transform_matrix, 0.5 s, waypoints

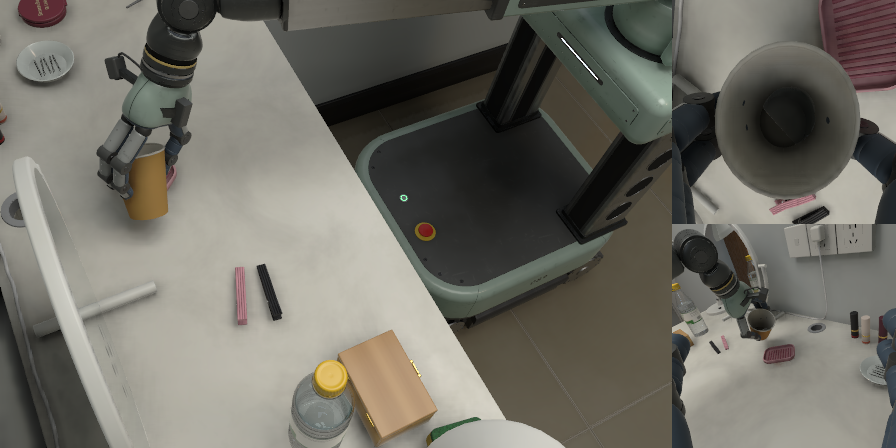R 604 -261 995, 69 72 -8, 70 -69 -19, 126, tips 0 -75 146, 12 74 147, -12 74 147. L 781 71 835, 40 18 -90, -82 -37 -44, 54, tips 0 38 145, 12 -34 146, -12 -33 146. Camera 844 599 1566, -30 -42 -85, -89 45 9
right matrix: 0.194 0.699 0.689 0.604 -0.077 -0.689 0.721 -0.261 0.978 -0.193 -0.080 0.995; gripper: 0.126; thumb: 0.000 -0.075 0.146; index: 0.012 0.074 0.147; middle: -0.012 0.074 0.147
left matrix: 0.415 -0.818 0.398 0.781 -0.910 -0.373 0.183 0.071 -0.002 -0.438 -0.899 0.835; gripper: 0.054; thumb: 0.000 0.038 0.145; index: 0.012 -0.034 0.146; middle: -0.012 -0.033 0.146

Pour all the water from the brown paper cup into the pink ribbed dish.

right matrix: 0.194 0.699 0.689 0.604 -0.077 -0.689 0.721 -0.261 0.978 -0.192 -0.080 0.995
left matrix: 0.308 -0.819 0.484 0.787 -0.924 -0.137 0.357 0.063 -0.226 -0.557 -0.799 0.826; gripper: 0.040; thumb: 0.000 0.035 0.146; index: 0.012 -0.031 0.146; middle: -0.012 -0.031 0.146
